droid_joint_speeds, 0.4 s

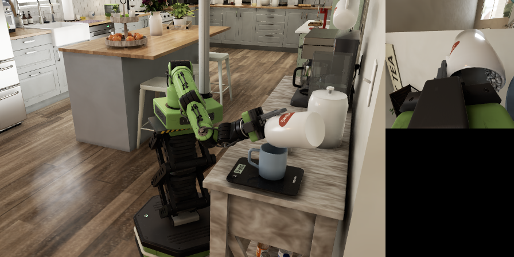R joints 14 93 31 28 -60 -26 36, 729 70 228, 75 41 52, 50 17 -85, 13. Torso joints 203. Camera 1510 -500 593, -86 32 -40, 36 93 -1

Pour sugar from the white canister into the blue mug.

[0.10, -0.12, 0.07, 0.36, -0.15, -0.04, -0.27, 1.00, -0.017]
